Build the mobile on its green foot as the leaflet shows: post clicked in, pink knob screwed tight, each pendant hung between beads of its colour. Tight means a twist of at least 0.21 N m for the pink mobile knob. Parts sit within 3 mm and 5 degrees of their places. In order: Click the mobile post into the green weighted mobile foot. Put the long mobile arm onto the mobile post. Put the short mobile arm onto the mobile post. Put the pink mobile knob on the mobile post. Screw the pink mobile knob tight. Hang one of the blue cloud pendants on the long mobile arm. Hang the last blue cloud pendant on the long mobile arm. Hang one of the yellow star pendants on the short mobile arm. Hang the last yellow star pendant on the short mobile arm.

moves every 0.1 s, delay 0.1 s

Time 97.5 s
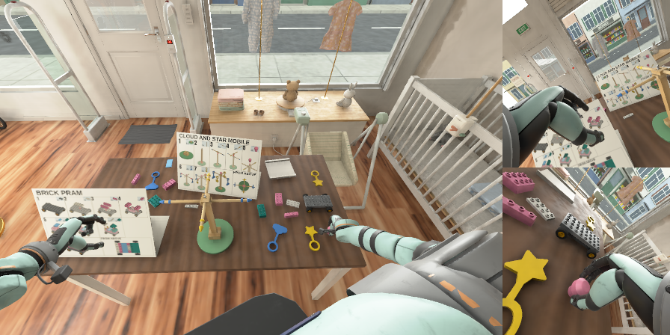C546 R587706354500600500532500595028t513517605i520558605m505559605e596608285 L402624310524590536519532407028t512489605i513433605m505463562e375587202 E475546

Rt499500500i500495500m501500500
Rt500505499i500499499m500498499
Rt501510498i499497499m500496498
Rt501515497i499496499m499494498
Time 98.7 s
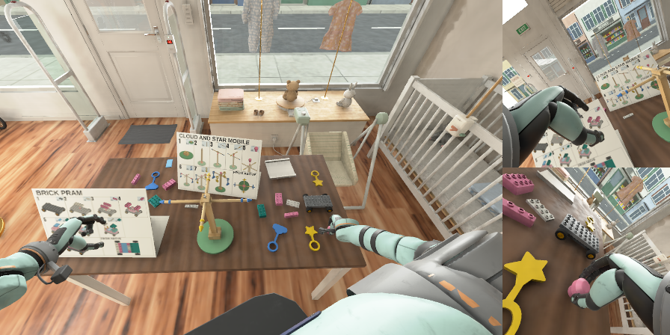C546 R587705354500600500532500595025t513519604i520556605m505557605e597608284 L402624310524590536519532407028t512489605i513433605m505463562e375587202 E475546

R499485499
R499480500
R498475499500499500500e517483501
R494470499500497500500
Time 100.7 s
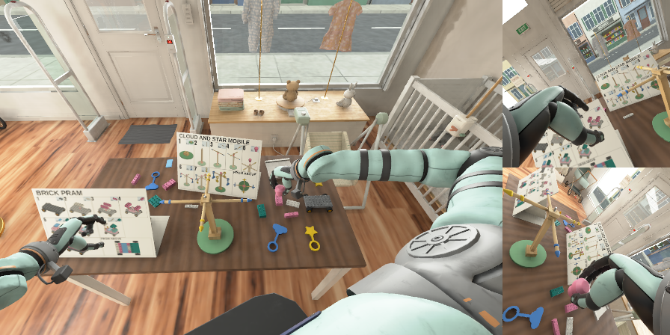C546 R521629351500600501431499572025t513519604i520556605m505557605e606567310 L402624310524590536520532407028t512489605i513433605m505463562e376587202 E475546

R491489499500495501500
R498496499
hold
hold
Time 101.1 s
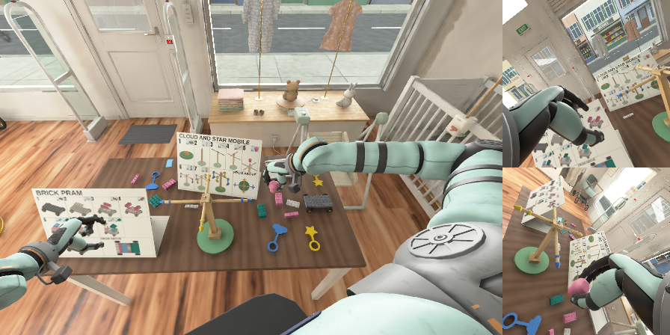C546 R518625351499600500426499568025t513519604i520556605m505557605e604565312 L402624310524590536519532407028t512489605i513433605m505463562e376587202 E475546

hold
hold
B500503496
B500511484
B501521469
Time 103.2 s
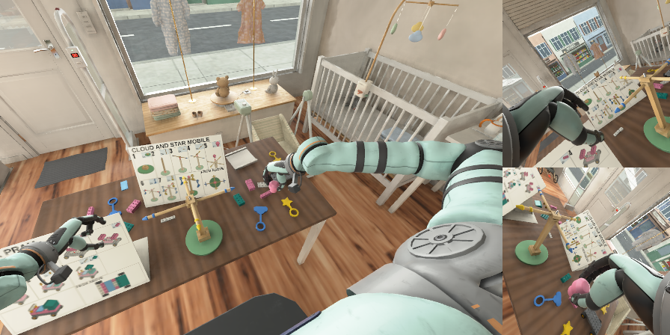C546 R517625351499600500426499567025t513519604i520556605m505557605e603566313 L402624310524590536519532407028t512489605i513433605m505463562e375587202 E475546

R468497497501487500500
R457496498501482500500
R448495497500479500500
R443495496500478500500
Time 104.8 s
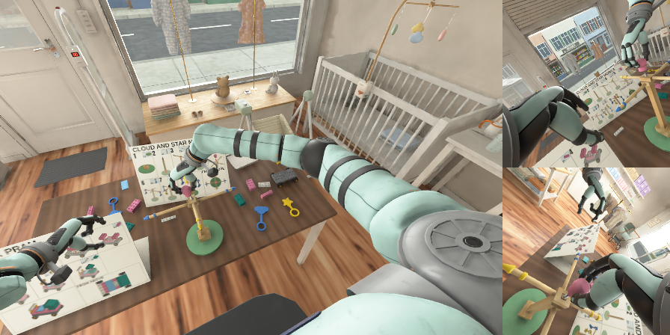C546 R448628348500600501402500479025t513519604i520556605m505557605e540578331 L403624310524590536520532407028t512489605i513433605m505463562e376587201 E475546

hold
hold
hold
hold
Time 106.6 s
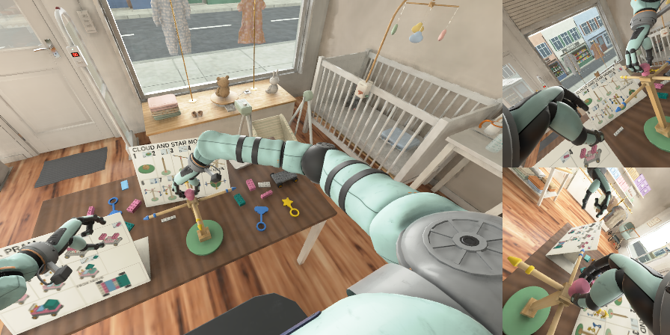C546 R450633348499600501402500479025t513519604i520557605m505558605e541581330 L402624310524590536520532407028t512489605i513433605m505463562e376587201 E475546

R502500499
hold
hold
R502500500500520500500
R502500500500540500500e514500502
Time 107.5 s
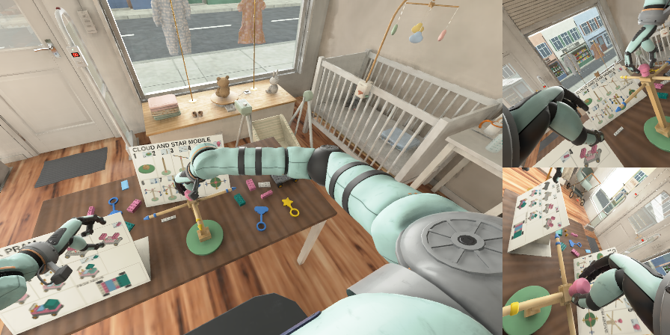C546 R449633348501600500419500558025t512519604i520557605m506558605e543584329 L402624310524590536520532407028t512489605i513433605m505463562e376587202 E475546

R502500500501548500500
R502501500501548500500
R502500500501548500500
R502500500501547499500
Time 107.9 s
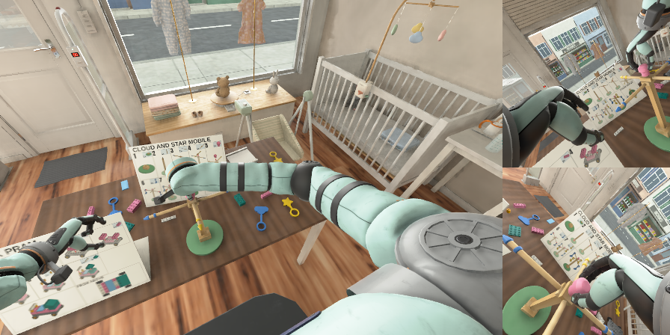C546 R449633349500600500478500598025t513519604i520557605m506558605e530591322 L403624310524590536520532407028t512489605i513433605m505463562e376587202 E475546

R502500500500547499500
R502500499500544499500
R502500499501527499500
R502500498
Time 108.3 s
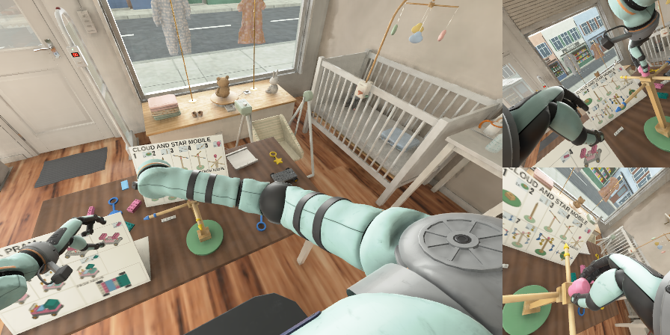C546 R450633349501600499536500593025t513519604i520556605m506558605e515594312 L403624310524590536520532407028t512489605i513433605m505463562e377587202 E475546

R503500499501502500500
hold
hold
R502500499500499500500t501510498i500496499m499495498
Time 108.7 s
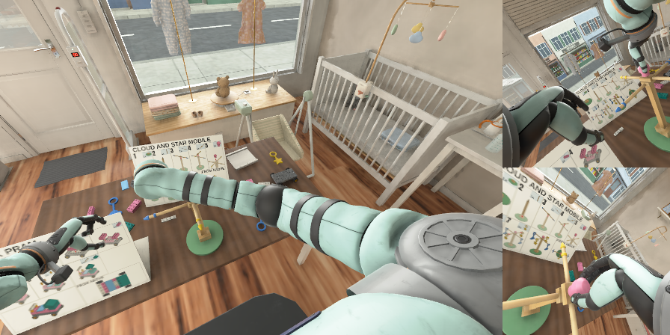C546 R450633349501600500537500593025t513519604i520556605m505557605e514594311 L403624310524590536520532407028t512489605i513433605m505463562e376587202 E475546

R502500499500498500500t500503500i500499500m500498500
R502500499500496500500t500499500i500501500m500501500
R502500499500491500500t500499500
R503499500500476501500t500498500i500502500m500502500e524496518
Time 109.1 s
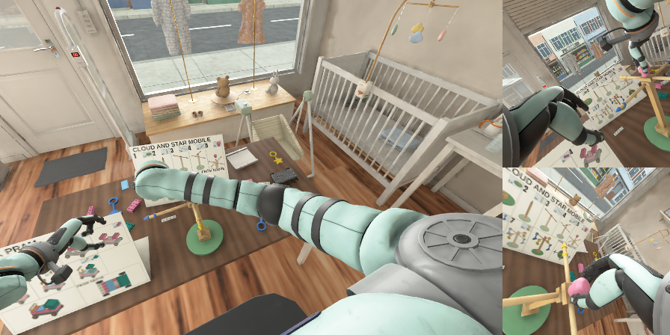C546 R450633349501600500530500595028t513517605i520558605m505559605e517595313 L403624310524590536520532407028t512489605i513433605m505463562e376587202 E475546

R503497500500460502500t500498500i500502500m500503500
R503497500499453501500t499494500i500506500m500507500
R502498500499451500500i500506500
R501497499499451501500t500497500i500505500
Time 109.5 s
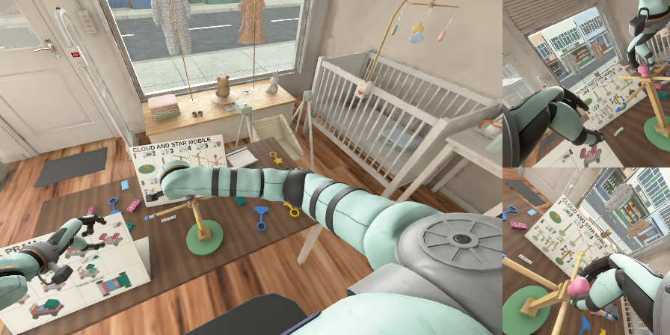C546 R450633349501600500473500596037t513514605i520562605m505564605e530592321 L403624310524590536519532407028t512489605i513433605m505463562e376587201 E475546

R500497499499452501500
R500498499499452501500t500501500
R501498499499451501500
R501497500499451501500
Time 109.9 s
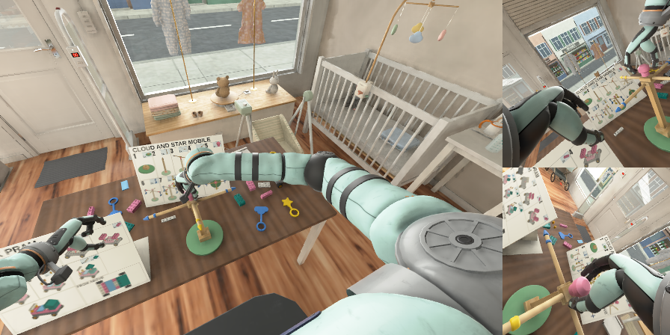C546 R450633348501600500410501544041t513512605i520566605m505566605e544584329 L402624310524590536520532407028t512489605i513433605m505463562e376587201 E475546

R501497500499452501500
R501497500499452501500
R500496499499452502500
R500497498499451502500
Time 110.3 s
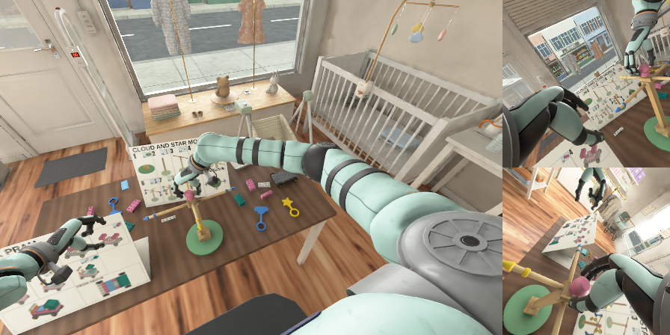C546 R450633348501600500404501472040t513513605i520566605m505566605e538581330 L402624310524590536520532407028t512489605i513433605m505463562e376587201 E475546

R500497498500455501500
R500497498500472501500
hold
R502498498
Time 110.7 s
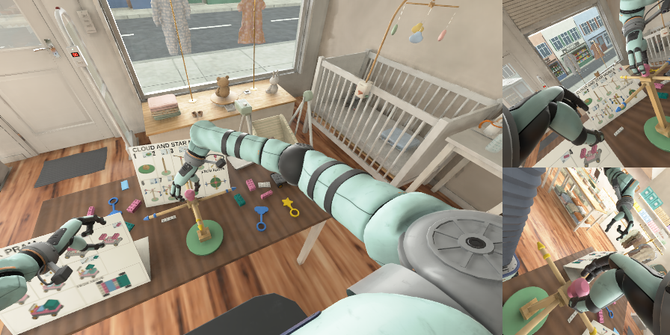C546 R450633348499600500425499434040t513513605i520566605m505566605e527579327 L403624310524590536520532407028t512489605i513433605m505463562e377587201 E475546

R503498499500500499500
hold
hold
hold
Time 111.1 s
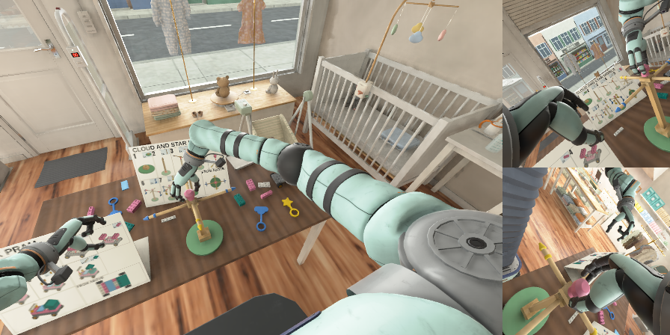C546 R449633348500600500425500434040t513513605i520566605m505566605e526579327 L402624310524590536520532407028t512489605i513433605m505463562e376587201 E475546

hold
hold
R501499499
R500500500
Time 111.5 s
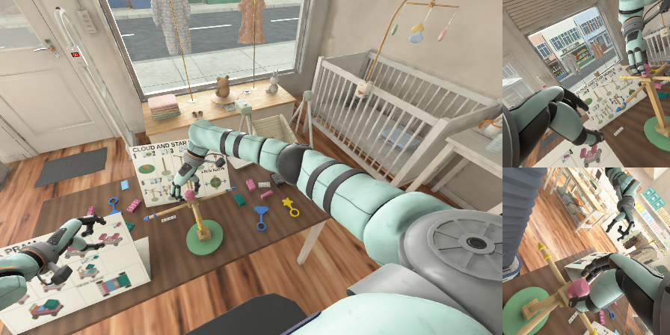C546 R449633348500600500425500434040t513513605i520566605m505566605e526579327 L403624310524590536520532407028t512489605i513433605m505463562e376587201 E475546

hold
hold
hold
Rt500505500i500495500m500495500
hold
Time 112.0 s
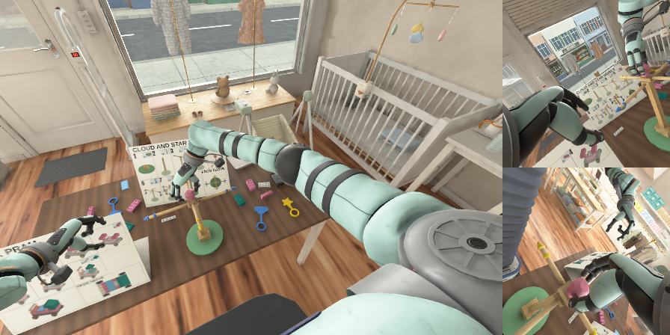C546 R449633348500600500425500434038t513514605i520565605m505565605e525579327 L402624310524590536520532407028t512489605i513433605m505463562e376587201 E475546

Rt500505500i500495500m500495500
Rt500499500i500495500m500495500
Rt500499500i500495500m500495500
Ri500495500m500495500
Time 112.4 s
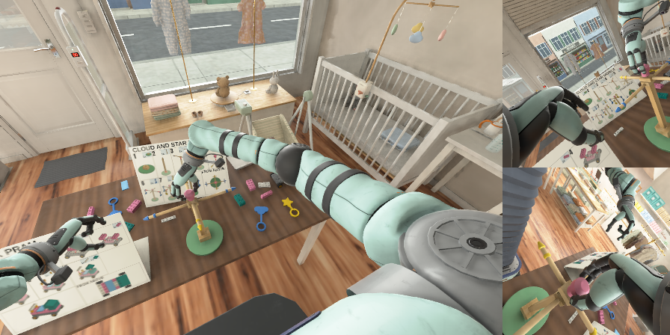C546 R449633348500600500425500434030t513515605i520558605m505558605e525579327 L402624310524590536520532407028t512489605i513433605m505463562e376587201 E475546

Ri500495500m500495500
Ri499500500m500495500
Rt500502500i500499500m500499500
Rt500508499i499497499m500498499
Rt501512498i499495499m500496498
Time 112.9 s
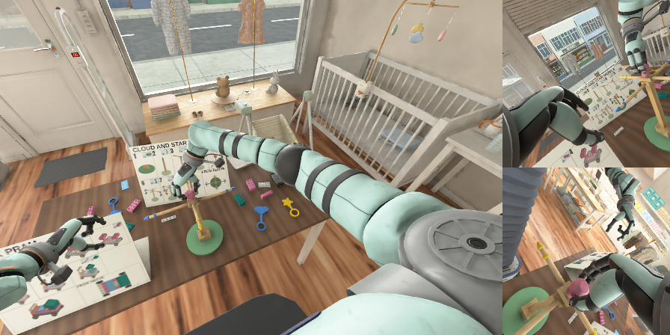C546 R449633348500600500425500434027t513516605i520556605m505555606e525579327 L403624310524590536520532407028t512489605i513433605m505463562e376587201 E475546

hold
R502499499500511500500i500494499m500495498
R501499500500530500500
R502499500500543500500t501510498m500494498
R503499500500547500500t501512498i499494498
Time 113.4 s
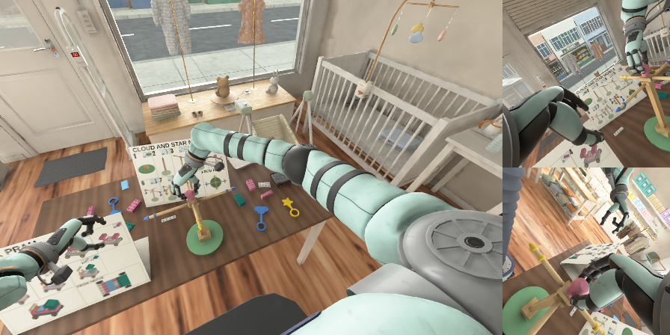C546 R449633348501600500408501460026t512516605i521555606m506555605e537580329 L403624310524590536520532407028t512489605i513433605m505463562e376587201 E475546

R502499500500547501500t502513498i498493498m499493498
R501499500500547501500t503513497m499493497
R502499499500547500500
R502499499500547500500
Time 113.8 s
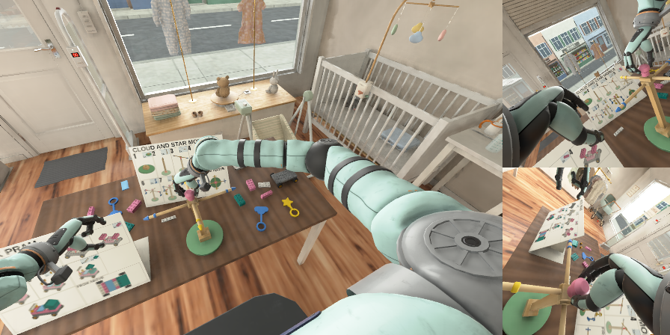C546 R449633349501600499405501530025t512517604i520555605m505555605e543579331 L402624310524590536520532407028t512489605i513433605m505463562e376587201 E475546

R501499500501548500500t502513498i499492498
R502499499501548500500
R502499499501548500500
R501499499501548499500
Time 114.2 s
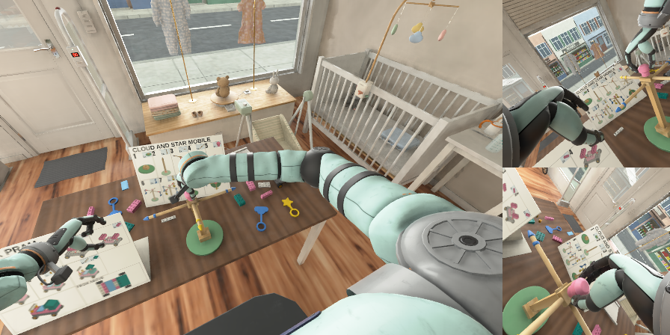C546 R449633349499600499449501586025t512517604i520555606m505555605e535586327 L402624310524590536520532407028t512489605i513433605m505463562e376587201 E475546

R502499499501548499500
R502499499501548499500
R501499498501537499500
R501499498501517499500
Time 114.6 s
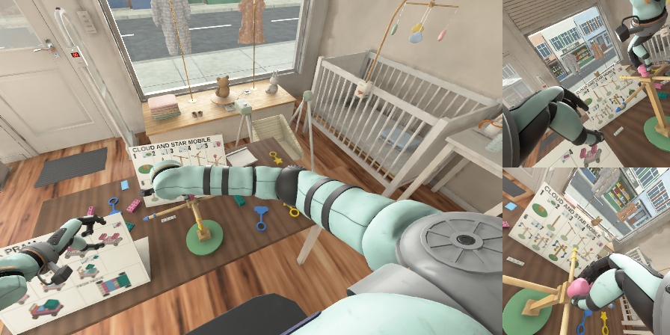C546 R450633349499600499517501598025t511517605i520555606m505555605e520591318 L402624310524590536520532407028t512489605i513433605m505463562e376587201 E475546

Rt504513497
hold
hold
R501499498500499500500t502507499i499496499m500496499
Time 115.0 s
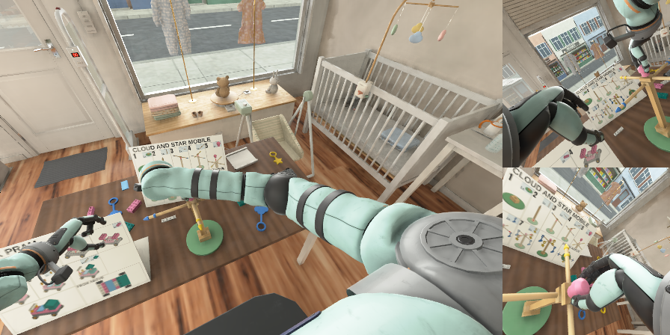C546 R450633349499600500526500597025t512517604i520555606m505555605e519591317 L402624310524590536519532407028t512489605i513433605m505463562e376587201 E475546

R501498499500498500500t499500500i500499500m500500501
R501499499500496500500t499499500i500501500m500501500
R501499499500491500500t499499500i500501500m500502500e506496507
R500499499500477500500t500498500i500502500m500502499
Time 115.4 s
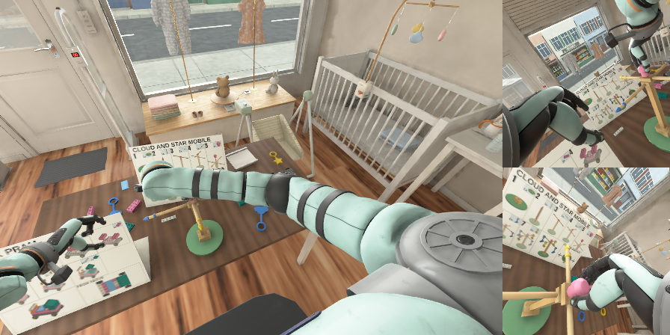C546 R450633349499600500520500598028t511515604i520557606m505556606e521590318 L402624310524590536520532407028t512489605i513433605m505463562e376587201 E475546

R501498500500462500500t500497500i500502500m500502500
R502498500499455500500t501494500i500509499m500509499
R502498499499454500500t501497500e534485519
R501498499500454501500t501500500i500506500
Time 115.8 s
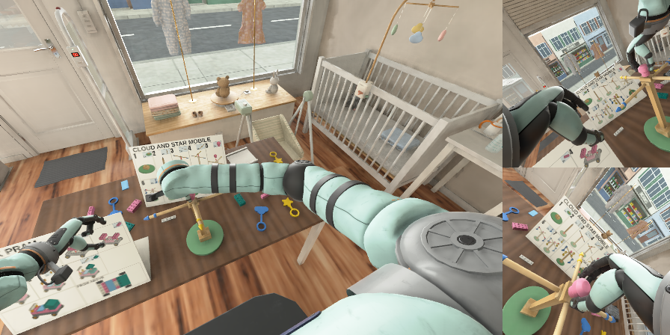C546 R449633349501600500464500593038t512511605i520562605m505563605e535586327 L403624310524590536519532407028t512489605i513433605m505463562e376587201 E475546

R501498499499454501500m501502500
R501497500499454501500
R501498500499454501500
R501498500499454501500
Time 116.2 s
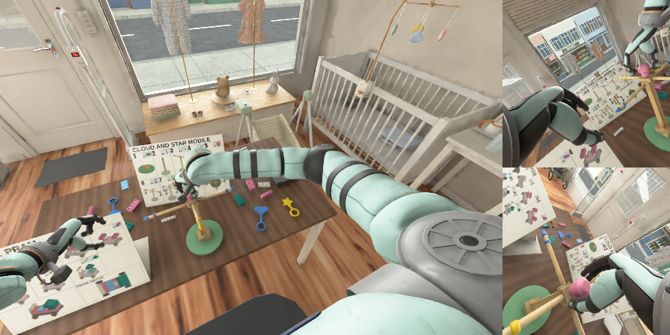C546 R449633348501600500412501547041t512512604i520566606m506567605e543579331 L402624310524590536520532407028t512489605i513433605m505463562e376587201 E475546

R501497501500454501500
R501497500500454501500
R500497499499454501500
R500498498499454501500
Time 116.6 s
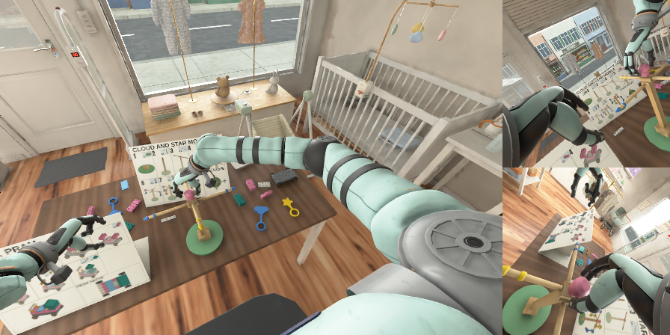C546 R449633349501600501402501479041t512512604i520566606m506567605e537578331 L402624310524590536520532407028t512489605i513433605m505463562e376587201 E475546

R500498498499457501500
R501498498500473500500
R501498498500491500500
hold
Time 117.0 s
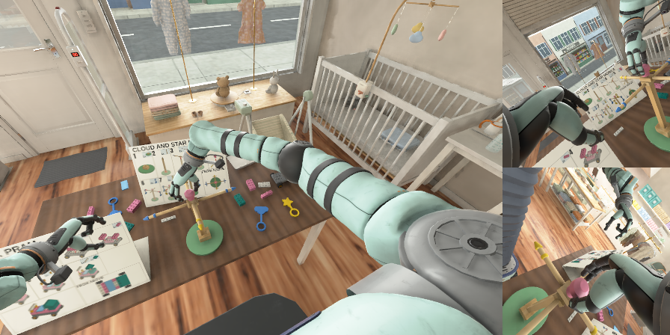C546 R449633348499600500424499435041t512512604i520566606m506567605e526578328 L403624310524590536520532407028t512489605i513433605m505463562e376587201 E475546

R503498499
hold
Rt500503500i500497500m500498500
Rt500505500i500495500m500495500
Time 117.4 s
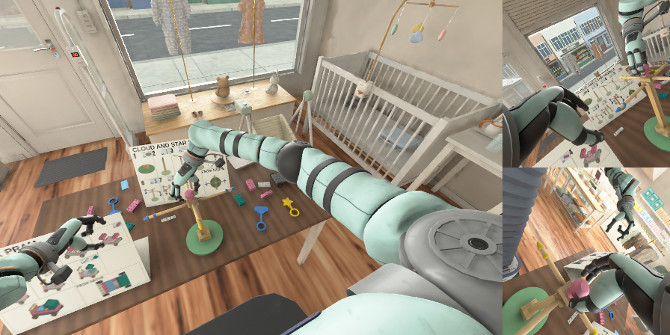C546 R449633348499600500425499434041t512512604i520566606m506566605e525577328 L402624310524590536519532407028t512489605i513433605m505463562e376587201 E475546

Rt500505500i500494500
Rt500505500i500494500m500496501
Rt500499500i500494500m500496501
Rt500499500i500494500m500495500
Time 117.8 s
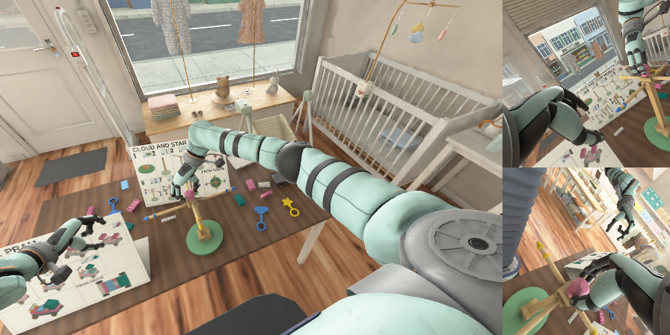C546 R449633348500600500425499434031t513516605i520559606m506561606e526577328 L402624310524590536520532407028t512489605i513433605m505463562e376587201 E475546

Ri500494500m500494500
Ri500498500m500494500
Rm500494500
Rt500502499i500498499m500498499
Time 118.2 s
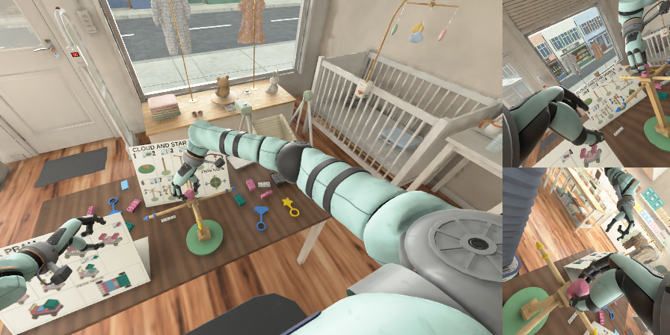C546 R449633348499600500425499434028t512514605i520555606m506555606e526577328 L402624310524590536520532407028t512489605i513433605m505463562e376587201 E475546

Rt500507499i499494499m500498499
Rt501512498i499493498m499496498
R502499500500503500500t501513498i499492498m499495498
R502499500500520500500
R502499500500538499500m500495498
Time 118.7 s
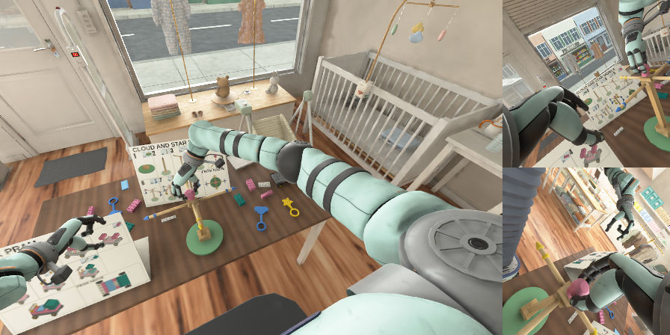C546 R449633348500600500421500439026t512516604i521554606m505554605e530578329 L403624310524590536520532407028t512489605i513433605m505463562e376587201 E475546

R503499501500546500500t501513498i498492498m500494498
R503499501500548501500t502513498
R502499500500547500500
R502499499500547500500i498491497
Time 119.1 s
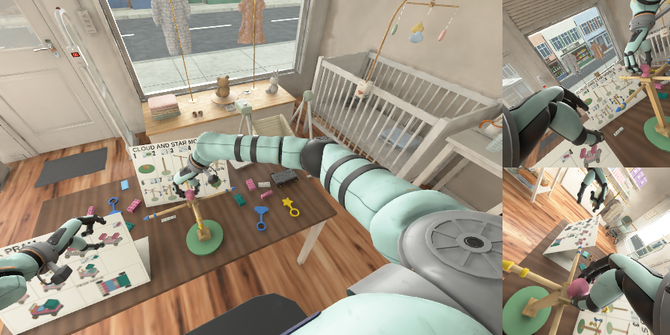C546 R449633349500600500400500495025t512516604i521554606m505554606e541577332 L402624310524590536519532407028t512489605i513433605m505463562e376587201 E475546

R502499499500548501500
R502499500500548501500
R502499499501548500500
R502499499501548500500
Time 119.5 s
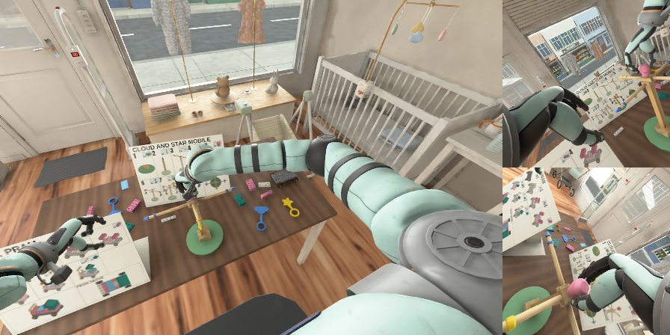C546 R449633349500600499428501569025t511516604i520554606m505554606e539579330 L402624310524590536520532407028t512489605i513433605m505463562e376587201 E475546

R502499499501548500500
R502499499501548499500
R502499498500548499500
R502499498500544499500
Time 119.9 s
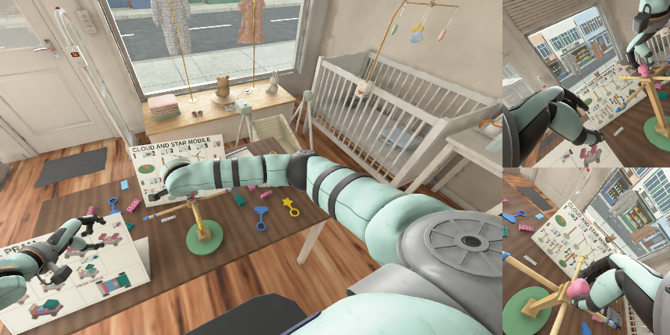C546 R449633349499600499484501599025t511516604i520554606m505554606e529584326 L402624310524590536520532407028t512489605i513433605m505463562e376587201 E475546

R502499498501527499500t504513498
hold
R501499498
hold
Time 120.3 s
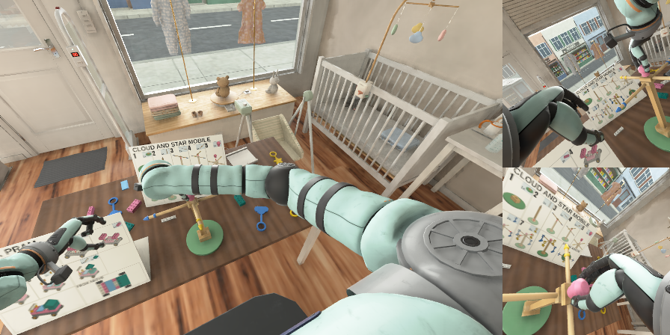C546 R450633349499600500525500597025t512516604i520554606m505554606e519587320 L403624310524590536520532407028t512489605i513433605m505463562e376587201 E475546

Rt503510498i499494498m500495498
R500499498500499500500t501503500i500498500m500498500
R500499498500498500500t500499500i500501500m500501500
R501499498500496500500t500498500m500501500e502496504
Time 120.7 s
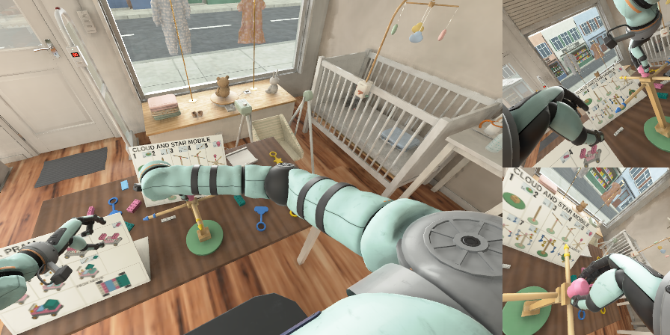C546 R450633349500600500524500597027t512516605i521555606m505555606e519587320 L402624310524590536520532407028t512489605i513433605m505463562e376587201 E475546

R501499498500492500500t500498500i500501500m500502500
R501499499500477500500t500497500i500501500m500502500
R501499500500462500500t500495500i499506499m500507499
R501498500499455500500i499511499m500510499
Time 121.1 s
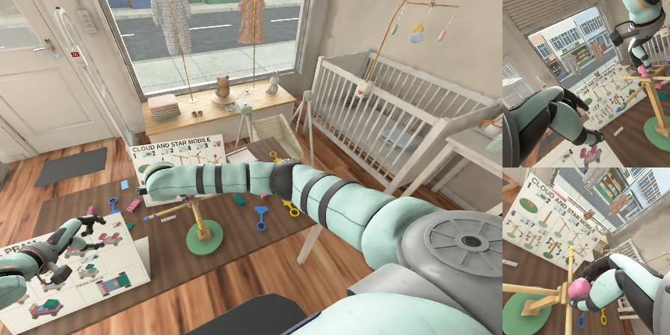C546 R450633349500600500506500600031t512514605i521557606m505558606e524585323 L403624310524590536520532407028t512489605i513433605m505463562e376587201 E475546

R502498499499454501500t501499500i500508499m500508499e533487516
R502498499500454501500t501501500i500504500m500503500
R501498500500453501500t501502500
R500498500499454501500
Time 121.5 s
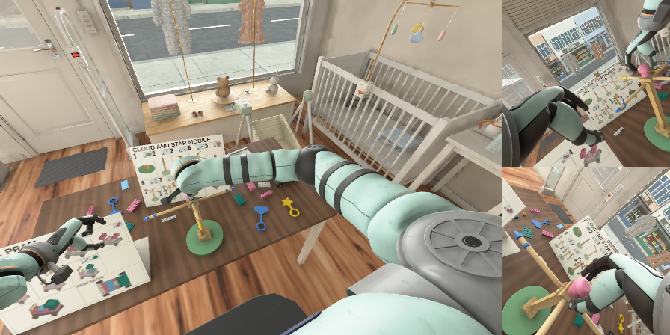C546 R449634349501600501434500575042t512511605i520566605m505567605e540579331 L402624310524590536519532407028t512489605i513433605m505463562e376587201 E475546

R501498499499454501500
R501498500499454501500
R501498500499454501500
R501497500500455501500
